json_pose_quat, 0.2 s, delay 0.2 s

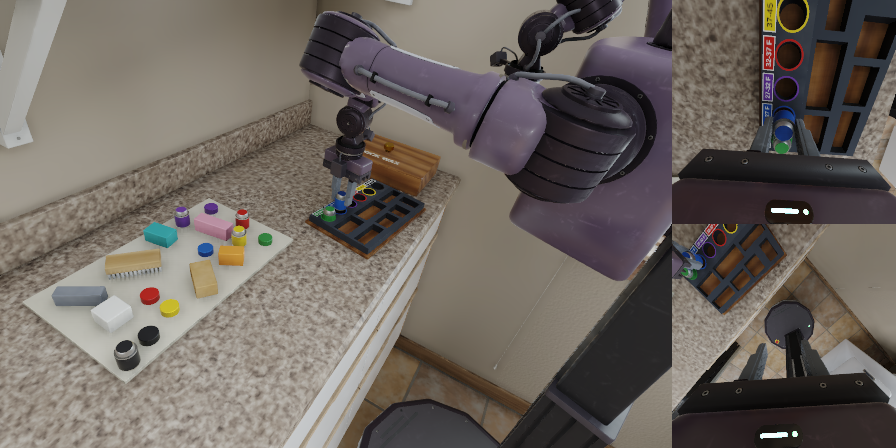R 268 -80 291, 0 0 -100, -39 -92 0, 48. L 526 68 65, 0 0 -100, -98 -18 0, 30. Base. Camera -37 670 577, 56 -59 -59, -65 -75 13
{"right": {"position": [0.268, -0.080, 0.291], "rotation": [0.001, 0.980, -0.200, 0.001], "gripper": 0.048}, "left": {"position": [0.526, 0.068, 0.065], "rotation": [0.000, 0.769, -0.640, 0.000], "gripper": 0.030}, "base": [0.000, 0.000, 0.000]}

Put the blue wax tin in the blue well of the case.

{"right": {"position": [0.267, -0.080, 0.291]}, "left": {"position": [0.526, 0.069, 0.058], "rotation": [0.000, 0.769, -0.640, 0.001], "gripper": 0.000}}
